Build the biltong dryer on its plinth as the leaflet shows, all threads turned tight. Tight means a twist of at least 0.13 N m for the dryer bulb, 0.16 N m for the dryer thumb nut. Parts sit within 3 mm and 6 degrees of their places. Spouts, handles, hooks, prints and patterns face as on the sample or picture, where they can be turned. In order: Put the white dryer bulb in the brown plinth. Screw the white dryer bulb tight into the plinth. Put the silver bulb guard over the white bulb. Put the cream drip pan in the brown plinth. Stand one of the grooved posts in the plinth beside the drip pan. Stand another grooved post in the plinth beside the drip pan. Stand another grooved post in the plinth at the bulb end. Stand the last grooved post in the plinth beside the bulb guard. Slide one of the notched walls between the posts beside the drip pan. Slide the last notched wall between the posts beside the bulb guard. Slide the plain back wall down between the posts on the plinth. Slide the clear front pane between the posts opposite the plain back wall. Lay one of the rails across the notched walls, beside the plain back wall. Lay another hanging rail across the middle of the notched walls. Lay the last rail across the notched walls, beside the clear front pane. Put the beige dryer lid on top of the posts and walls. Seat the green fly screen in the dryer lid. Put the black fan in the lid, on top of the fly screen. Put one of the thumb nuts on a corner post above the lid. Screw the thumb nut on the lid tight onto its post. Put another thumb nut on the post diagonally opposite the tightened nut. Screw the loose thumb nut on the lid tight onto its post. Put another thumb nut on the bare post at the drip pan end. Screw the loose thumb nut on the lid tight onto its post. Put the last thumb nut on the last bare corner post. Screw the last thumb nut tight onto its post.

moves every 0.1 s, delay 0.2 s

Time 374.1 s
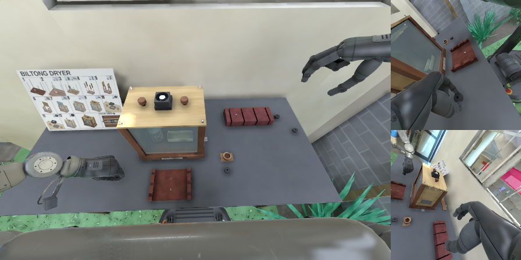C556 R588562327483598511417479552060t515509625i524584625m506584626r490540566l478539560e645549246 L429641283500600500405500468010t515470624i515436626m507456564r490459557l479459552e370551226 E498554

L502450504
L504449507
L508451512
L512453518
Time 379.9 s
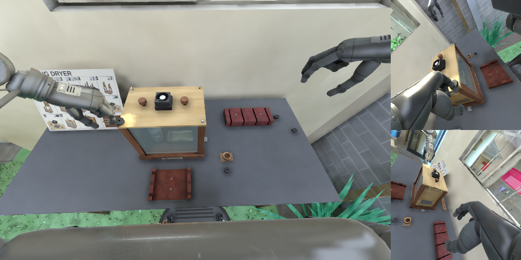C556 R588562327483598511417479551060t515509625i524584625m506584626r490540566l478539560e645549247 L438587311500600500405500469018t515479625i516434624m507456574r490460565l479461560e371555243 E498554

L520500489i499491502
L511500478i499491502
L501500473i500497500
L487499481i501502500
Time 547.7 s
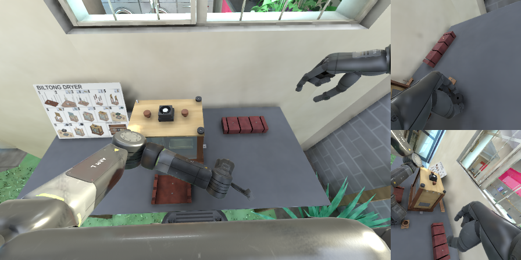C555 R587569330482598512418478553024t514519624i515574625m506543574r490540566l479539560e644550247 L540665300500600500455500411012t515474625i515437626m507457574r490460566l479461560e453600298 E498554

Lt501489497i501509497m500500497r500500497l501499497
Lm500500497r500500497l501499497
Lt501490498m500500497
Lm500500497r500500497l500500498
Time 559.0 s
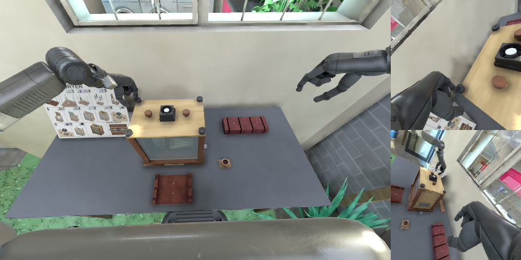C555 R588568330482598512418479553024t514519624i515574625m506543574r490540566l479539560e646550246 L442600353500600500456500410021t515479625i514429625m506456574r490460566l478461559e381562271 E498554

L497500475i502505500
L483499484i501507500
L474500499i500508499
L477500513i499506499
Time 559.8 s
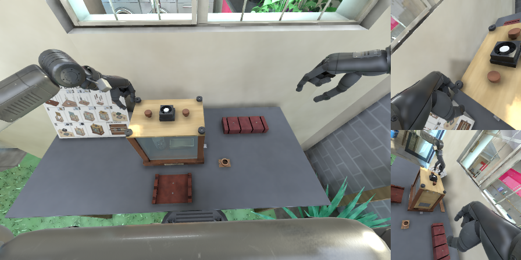C554 R588568331482598512418478553024t514519624i515574625m506543574r490540566l479539560e645550247 L439600351500600500455500411018t515479625i515435624m506456574r490460566l478461559e380562268 E498554

Li500494501
hold
Li501501500
L499499498
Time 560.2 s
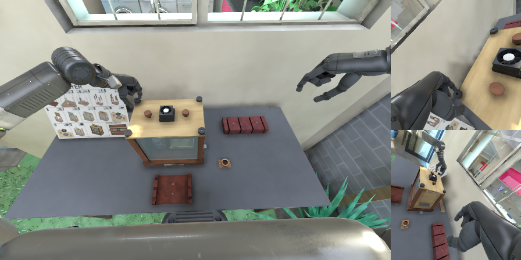C555 R588569330482598512418478553024t514519624i515574625m506543574r490540566l479539560e645550246 L444600353500600500456500410023t515479625i514425626m506456574r490460566l478461559e382563272 E498554

Li501503500
Li501505500
L500499497i501505499
L501499494i500506499
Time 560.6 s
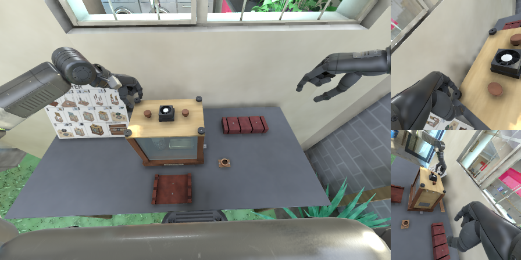C555 R588569330482598512418478553024t514519624i515574625m506543574r490540566l479539560e645550246 L444600352500600500455500411024t515479625i515424626m506456574r490460566l478461559e382563273 E498554

L502499493i500507499
L501499493
L501500492i501510499
L500500492
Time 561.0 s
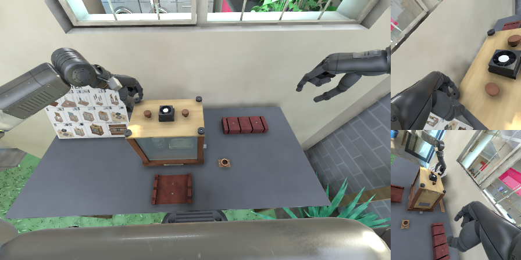C555 R588569330482598512418478553024t514519624i515574625m506543574r490540566l479539560e645550246 L445600351500600500455500411024t515479625i514423626m506456574r490460566l478461559e381563272 E498554

L499500492i501512498
L498500492i501513498
L496500493i501512498
L495499494i500509498
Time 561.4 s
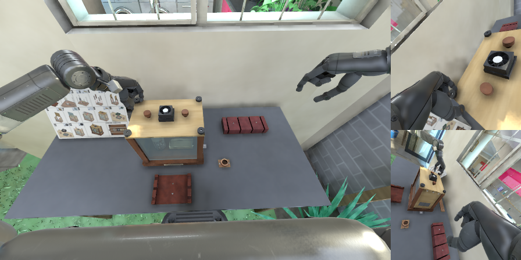C555 R588569330482598512418478553024t514519624i515574625m506543574r490540566l479539560e644550246 L446600348500600500455500411023t515479625i515425626m506456574r490460566l478461559e381563271 E498554

L495499494i500505499
L495499495i499501500
L496500496i499494502
L495500497i499493502
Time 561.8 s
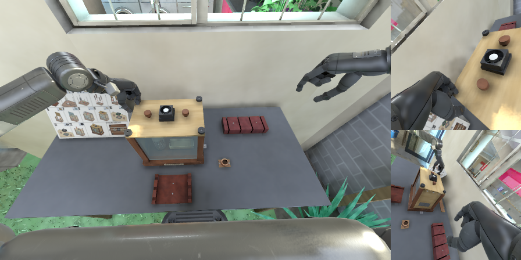C555 R588568330482598512418478553024t514519624i515574625m506543574r490540566l479539560e645550247 L445600346500600500455500411018t515479625i516436624m506456574r490460566l478461559e380563269 E498554

L495499497i500494501
L495499498
L494499500i500498500
L493499501
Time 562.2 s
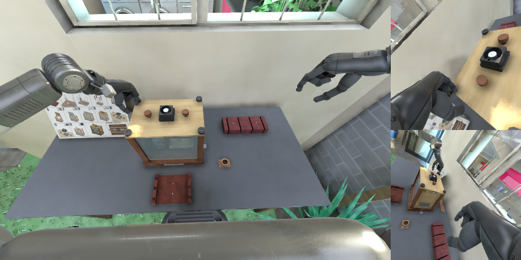C555 R588569330482598512418478553024t514519624i515574625m506543574r490540566l479539560e645550247 L443600344500600500455500411021t515479625i515429626m506456574r490460566l478461559e379562267 E498554

L493499501
L493500501i499498500
L495500503
L496500504
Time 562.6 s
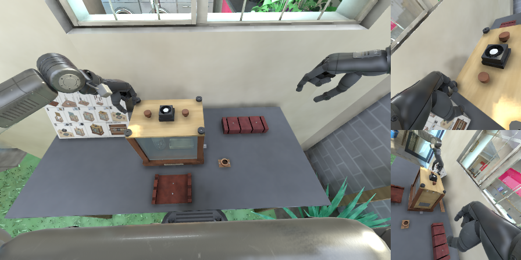C555 R588569331482598512418478553024t514519624i515574625m506543574r490540566l479539560e645550247 L440600345500600500455500411021t515479625i516429625m506456574r490460566l478461559e378562265 E498554

L496500505
L496500505
L497500505e500497501
L499500506
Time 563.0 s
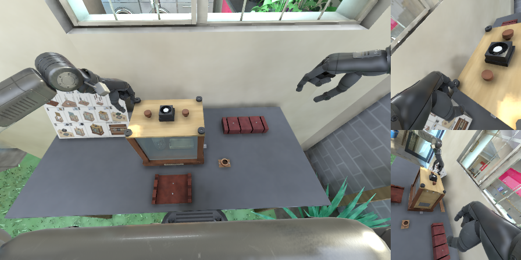C555 R588568331482598512418478553024t514519624i515574625m506543574r490540566l479539560e645550247 L439600346500600500455500411021t515479625i515429625m506456574r490460566l478461559e378562265 E498554

L500500506i499497500
L500500506i499496501
L501500506i499494501
L503500506
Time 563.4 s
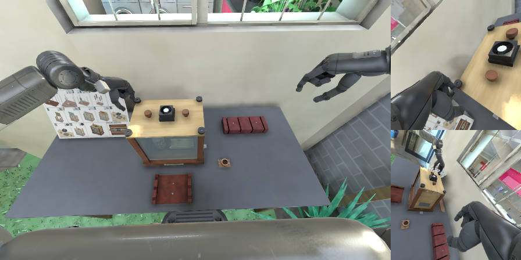C554 R588569331482598512418478553024t514519624i515574625m506543574r490540566l479539560e645550247 L438600349500600500455500411020t515479625i515431625m506456574r490460566l478461559e378561266 E498554

L504500505i500496500
L504500504
L505500503
L506499503i500496500
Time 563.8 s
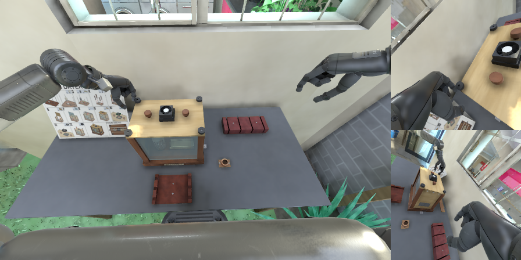C555 R588569331482598512418478553024t514519624i515574625m506543574r490540566l479539560e645550247 L439600351500600500456500410021t515479625i515428625m506456574r490460566l478461559e380562268 E498554

L508499502
L509499500
L508499499i501500500
L507499498i502502500
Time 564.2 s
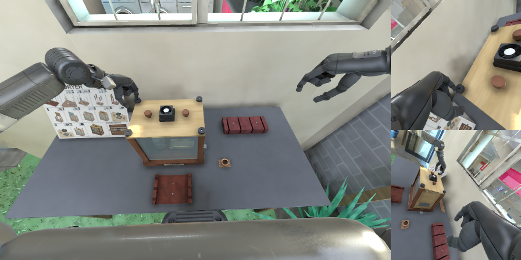C555 R588569330482598512418478553024t514519624i515574625m506543574r490540566l479539560e645550246 L441600352500600500456500410024t515479625i514424625m506456574r490460566l478461559e381562270 E498554

L507499497i502504500
L506499495i502505500
L505499494i501507500
L505500494i501508500
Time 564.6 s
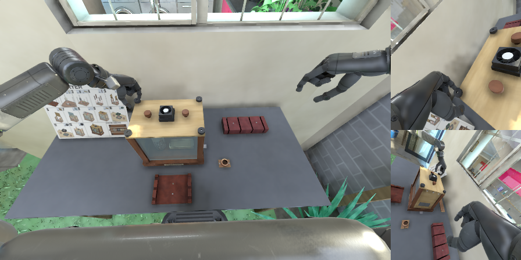C555 R588569330482598512418478553024t514519624i515574625m506543574r490540566l479539560e645550246 L443600352500600500456500410025t515479625i515422626m506456574r490460566l478461559e381563272 E498554

L504500493i501510500
L502500492i501510499
L500500492i501510499
L499500492i500511498
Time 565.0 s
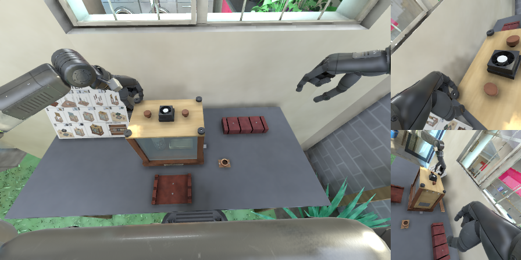C555 R588569330482598512418478553024t514519624i515574625m506543574r490540566l479539560e645550246 L445600350500600500455500411024t515479625i515423626m506456574r490460566l478461559e381563272 E498554

L497500492i500511498
L496500493
L495499493
L495499494
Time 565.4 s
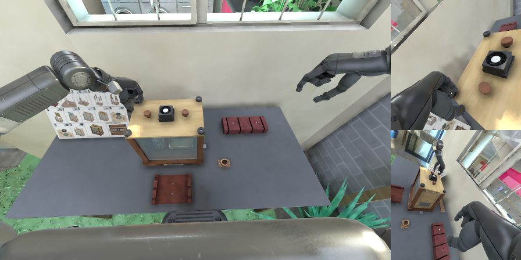C555 R588569330482598512418478553024t514519624i515574625m506543574r490540566l479539560e644550246 L446600348500600500455500411021t515479625i516430625m506456574r490460566l478461559e380563271 E498554

L494500495i499501500
L494500496i499497501
L495500497i499494501
L495499497
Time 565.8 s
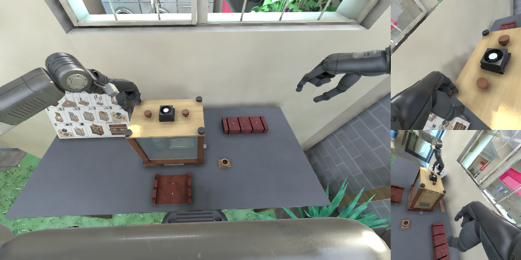C555 R588569331482598512418478553024t514519624i515574625m506543574r490540566l479539560e645550247 L444600346500600500455500411019t515479625i516434625m506456574r490460566l478461559e379562268 E498554

L495499498
L494499500i500498500
L493500501i500498500
L493500501
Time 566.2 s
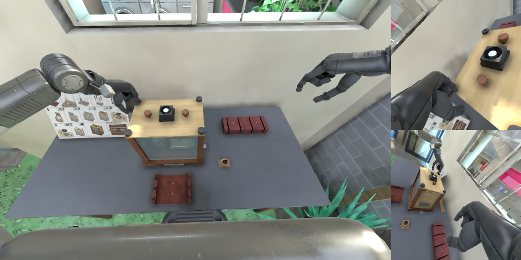C555 R588569331482598512418478553024t514519624i515574625m506543574r490540566l479539560e645550247 L442600345500600500455500411021t515479625i515429625m506456574r490460566l478461559e378562266 E498554

L494500502i499497500
L495499503
L496499504
L496500505
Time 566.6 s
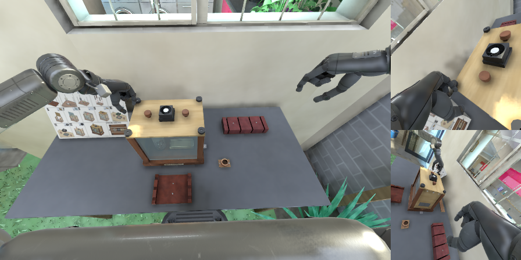C555 R588569331482598512418478553024t514519624i515574625m506543574r490540566l479539560e645550247 L440600345500600500455500411022t515479625i515428625m506456574r490460566l478461559e378562265 E498554

L496500505
L497500505i499497501
L499500506
L500500506i500497501
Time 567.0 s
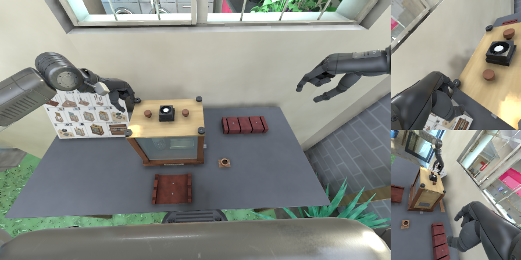C555 R588569331482598512418478553024t514519624i515574625m506543574r490540566l479539560e645550247 L438600347500600500455500411021t515479625i515429625m506456574r490460566l478461559e378562265 E498554

L501499506i500497500
L501499505
hold
Li500496500
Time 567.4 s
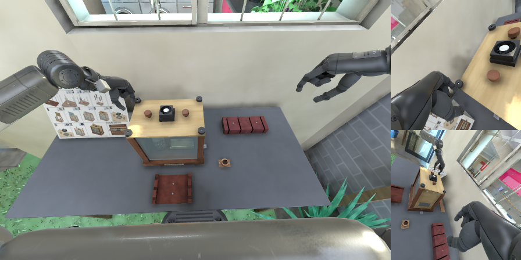C555 R588569331482598512418478553024t514519624i515574625m506543574r490540566l479539560e645550247 L438600349500600500456500410021t515479625i515429625m506456574r490460566l478461559e379562267 E498554

hold
hold
L496500499i500496501
L493500499
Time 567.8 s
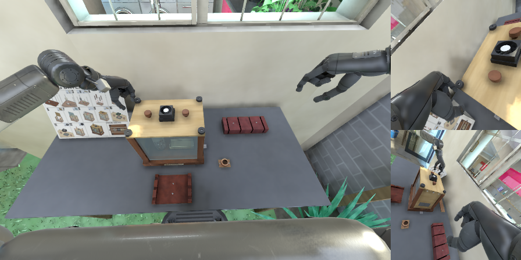C555 R588569331482598512418478553024t514519624i515574625m506543574r490540566l479539560e645550247 L438600350500600500456500410021t515479625i515428625m506456574r490460566l478461559e379562267 E498554

L497500505i500499500
L504499512i500502500
L511499513i500503500
L515499509t500498500i500504500e508499514
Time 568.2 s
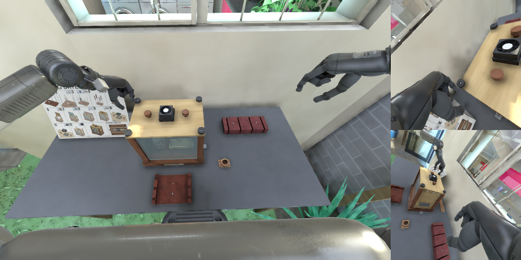C555 R588569331482598512418478553024t514519624i515574625m506543574r490540566l479539560e645550247 L437600351500600500455500411023t515479625i515425626m506456574r490460566l478461559e379562267 E498554

L517500504t500495499i500505499e507498512
L516499501t500499500i500502500
L510499500
Lt500501500
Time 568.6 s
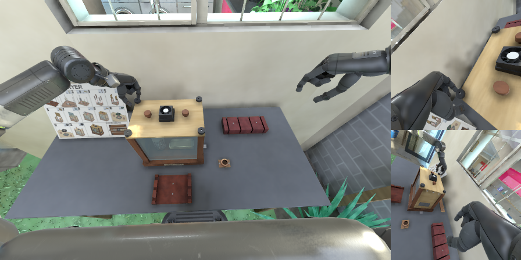C555 R588569330482598512418478553024t514519624i515574625m506543574r490540566l479539560e645550246 L443600355500600500455500411018t515476624i515430625m506456574r490460566l478461559e382562273 E498554

hold
hold
hold
hold
L500500499t500498500i500505499
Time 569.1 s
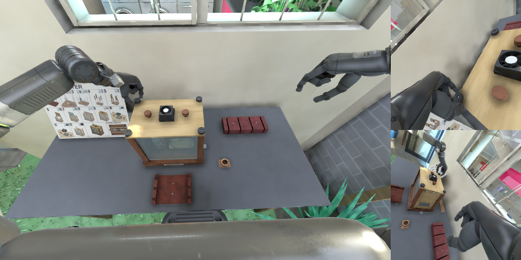C555 R588569330482598512418478553024t514519624i515574625m506543574r490540566l479539560e645550246 L445600355500600500455500411019t515477624i515429626m506456574r490460566l478461559e383563275 E498554

Lt500496500i500507499
hold
Lt500496500i500499500
Lt500497500i500499500
Lt500497500
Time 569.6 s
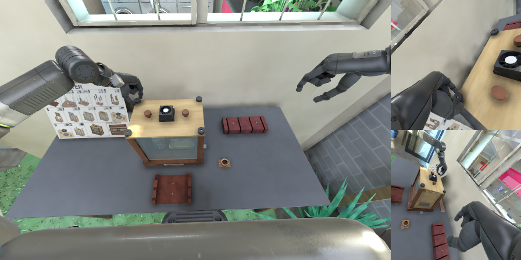C555 R588569330482598512418478553024t514519624i515574625m506543574r490540566l479539560e645550246 L445600355500600500455500411014t515473624i515433625m506456574r490460566l478461559e383563275 E498554

Lt500496500
hold
Lt500494498i500508498m500500499
Lt501485495i502516495m500500497r500500497l501500498
Lt502478492i503523492
Lm500500497r500500497l501500497
Li503521493m500500497r500500497
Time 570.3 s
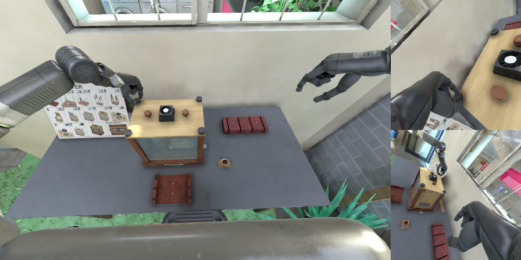C555 R588569330482598512418478553024t514519624i515574625m506543574r490540566l479539560e645550246 L445600355500600500455500411009t515469624i515433625m506456573r490460565l479461559e383563275 E498554

Lm500500497l500500498
Lm500500497r500500497l500500498
L499499500501501499500m500500497r500500497l500500498
L499499500501508499500
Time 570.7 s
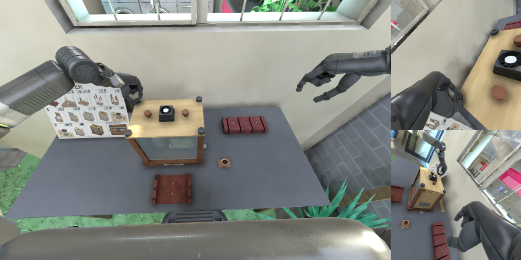C555 R588569330482598512418478553024t514519624i515574625m506543574r490540566l479539560e645550246 L445600355500600500455500411008t515469624i515435625m506456569r490460561l479460556e383563275 E498554

L499499500500516500500m500500497r500499497l500499498
L499499500500520500500
L500499499500520500500m500500497l500499498
L500499499500520500500
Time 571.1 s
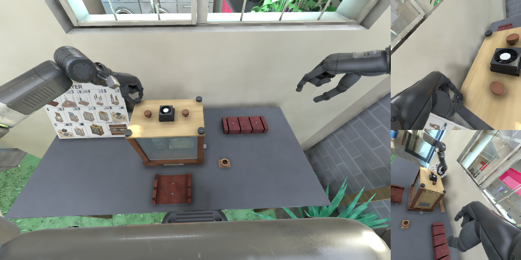C555 R588569331482598512418478553024t514519624i515574625m506543574r490540566l479539560e645550247 L445600355500600500445500417008t516468624i515435625m506456566r490460558l479460553e383563275 E498554

L500499499500520500500t500480493m500499498r499499499l500499499
L500499499500521500500
L500499499500521500500
L500499499500520500500r500498499
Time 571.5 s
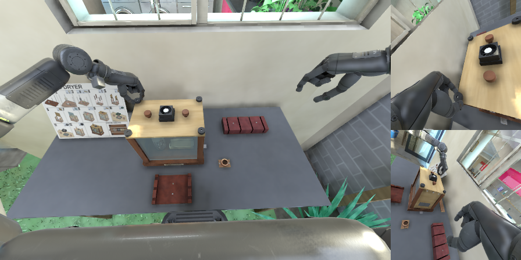C555 R588569330482598512418478553024t514519624i515574625m506543574r490540566l479539560e645550246 L445600355500600500422500437008t516468624i515435625m506456563r490459557l478459551e384564276 E498554

L500499499500520500500
L500499499500520500500
L500499499500520500500
L500499499500520500500
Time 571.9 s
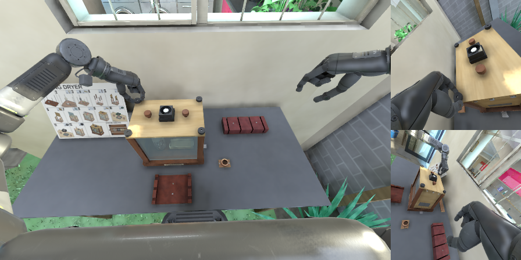C555 R588569330482598512418478553024t514519624i515574625m506543574r490540566l479539560e645550246 L445600355500600500407500464009t516469624i515435625m506455562r490457556l478458551e388565281 E498554

L500499499501520500500e511496513
L500499499501520500500
L500499499500520501500
L500499499500520501500
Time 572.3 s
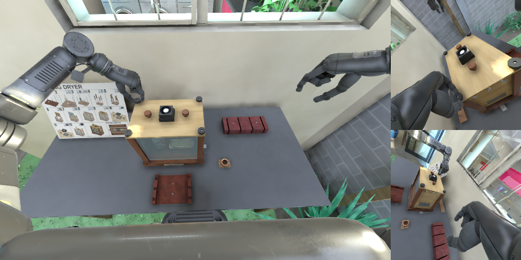C555 R588569330482598512418478553024t514519624i515574625m506543574r490540566l479539560e645550246 L445600355501600500400501494009t516469624i515435625m506455562r490457556l478458551e393565286 E498554

L500499499500521500500
L500499498500520500500
L500499498500518500500
L500499498500511501500
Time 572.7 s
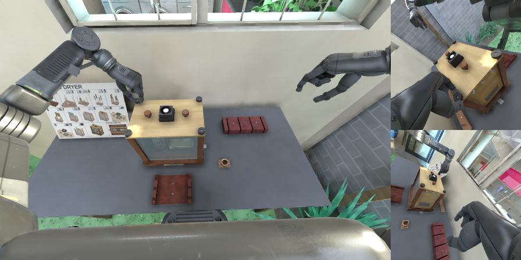C555 R588569330482598512418478553024t514519624i515574625m506543574r490540566l479539560e645550246 L445600355501600500403501525009t516469624i515435625m506455562r490457556l478458551e399564293 E498554

L500499498500504501500
hold
Lt501478492
L499499499500500500500
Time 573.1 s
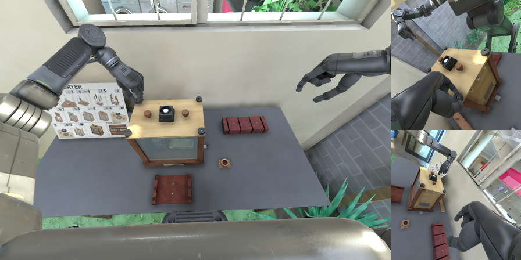C555 R588569330482598512418478553024t514519624i515574625m506543574r490540566l479539560e645550246 L445600354501600500409500542009t515469624i515435625m506455562r490457556l478458551e403564296 E498554

hold
hold
hold
hold
hold
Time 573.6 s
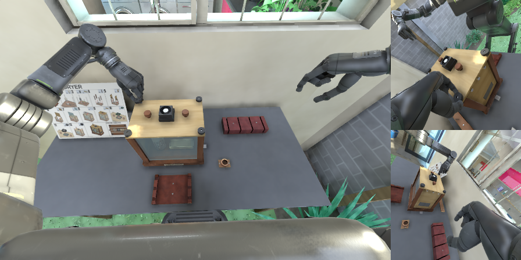C555 R588569330482598512418478553024t514519624i515574625m506543574r490540566l479539560e645550246 L445600355501600500409500542009t515469624i515435625m506455562r490457556l478458551e403564296 E498554

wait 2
Lt500480493i503519494
Lt500490497i502509498
Lt500501500i500500499
Li500499500
Lt500502500i500499500
Lt500502500i500498500
Lt500503500i500497500
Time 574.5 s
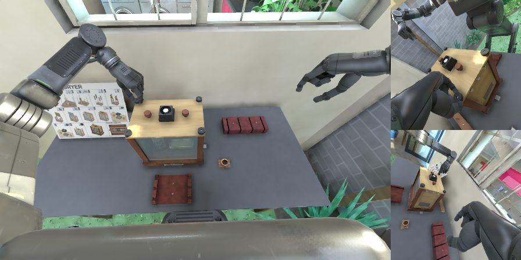C555 R588569330482598512418478553024t514519624i515574625m506543574r490540566l479539560e645550246 L445600355501600500409500542012t515471624i515433625m506455562r490457556l478458551e403564296 E498554

Lt500506500i500495500m500501505r500501502l500500502
Lt500506500i500497500m500501506r500502506l500501504
Lm500500506r500502504l501503504
Lm500500506r500502507l501502505
L499499499500493500500m500500506l500500503
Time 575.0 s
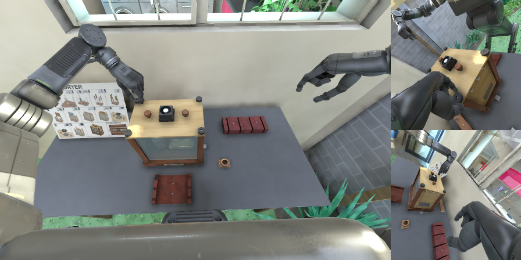C555 R588569330482598512418478553024t514519624i515574625m506543574r490540566l479539560e645550246 L445600355501600500409500542019t515477624i515429625m506456566r490458558l478459553e403564296 E498554

L499499499500483500500i500499501m500500502r500501505l500500503
L499499498500477500500m500500502r500500502
L499499498500475500500m500500502
L499499499500475499500m500500502l501500501
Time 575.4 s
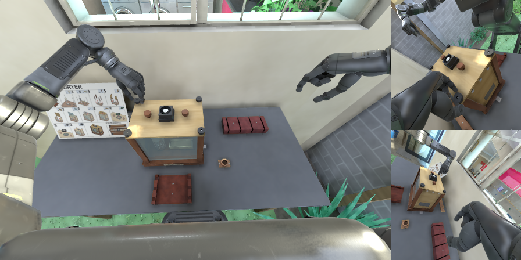C555 R588569330482598512418478553024t514519624i515574625m506543574r490540566l479539560e645550246 L445600355500600500405500530021t515478624i515428625m506456573r490460565l478460558e400564294 E498554

L499498499500475499500
L499499499500475500500e482498482
L500499499500475500500
L500499499500475500500
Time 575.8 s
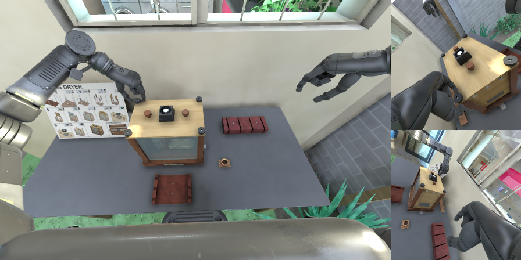C555 R588569330482598512418478553024t514519624i515574625m506543574r490540566l479539560e645550246 L445600355500600500400500492022t515478624i515427626m506456574r490460566l479461559e393566286 E498554

L499499499501475500500
L499499500501475500500
L500499499500475499500
L500500499500475499500
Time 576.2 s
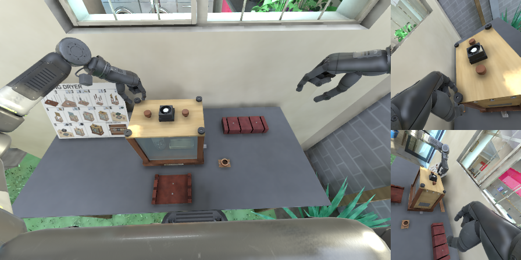C555 R588569330482598512418478553024t514519624i515574625m506543574r490540566l479539560e645550246 L445600355500600500410500456022t515478624i515427626m506456574r490460566l479461559e387565279 E498554

L499500500500475500500
L499499500500474500500
L500499500500474499500
L500499499500482499500e499495499
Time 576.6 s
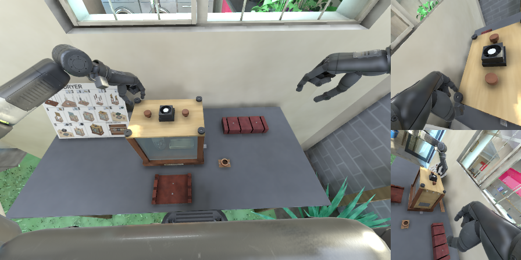C555 R588568330482598512418478553024t514519624i515574625m506543574r490540566l479539560e645550246 L445600355500600501433500426022t515479624i515427626m506456574r490460566l479461559e383564275 E498554

L500499499500492500500
hold
hold
L499499500
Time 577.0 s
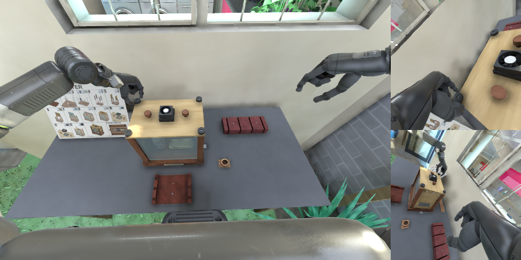C555 R588569331482598512418478553024t514519624i515574625m506543574r490540566l479539560e645550247 L445600355500600501455501411022t515479624i515427626m506456574r490460566l479461559e383563274 E498554

L498499499
L497499496
L497500495499500500500
L497500495
L497499495
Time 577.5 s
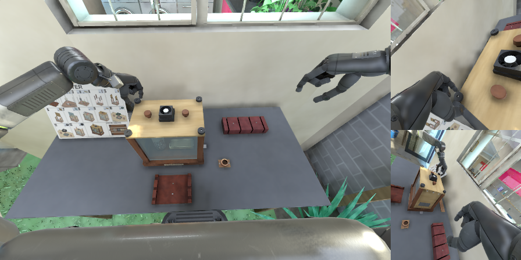C555 R588569331482598512418478553024t514519624i515574625m506543574r490540566l479539560e645550246 L445600354500600501455501411022t515479624i515427626m506456574r490460566l479461559e382563273 E498554

L498499494i500502499
L500500494i501504499
L502500494i501507499
L503500494i501509499
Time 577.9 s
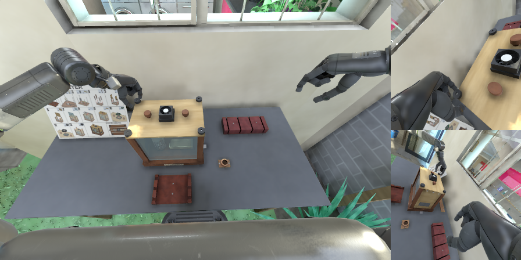C555 R588569330482598512418478553024t514519624i515574625m506543574r490540566l479539560e645550246 L444600352500600500455500411024t515479624i514423626m506456574r490460566l479461559e381562272 E498554

L503499493i501510499
L502499492i501511499
L500500492i501512499
L498500492i501513498
